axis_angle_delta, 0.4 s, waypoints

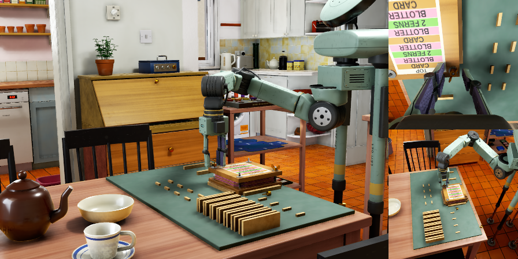R 665 109 840, 0 0 -100, 95 31 0, 38. Base. Camera 946 1600 1199, -14 -98 -16, -99 15 -2

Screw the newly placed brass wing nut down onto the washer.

position: 0.0 0.1 0.1; rotation: 0.00 0.00 1.00 53.9
base: 0.0 0.0 0.0
